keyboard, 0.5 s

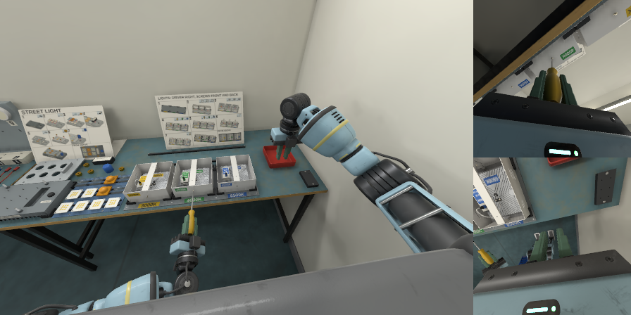R 183 419 476, -1 100 0, 99 1 14, 20. L -179 592 295, -13 1 99, -65 -75 -8, 25. Base. Head -8 42. Camera 638, 0 67 74, 100 0 0

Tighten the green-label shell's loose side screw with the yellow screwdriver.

L> s1 k9 j63 x25
